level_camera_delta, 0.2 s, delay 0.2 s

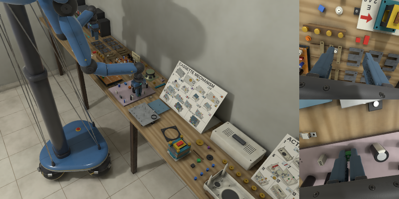R -34 1043 1261, 0 100 0, -81 0 -59, 11. L -426 887 1816, 0 100 0, -57 0 82, 60. Base. Camera 1068, 3 65 76, 100 -4 0

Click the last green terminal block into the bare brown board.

R489461508500500500489 L500500500 B500500500
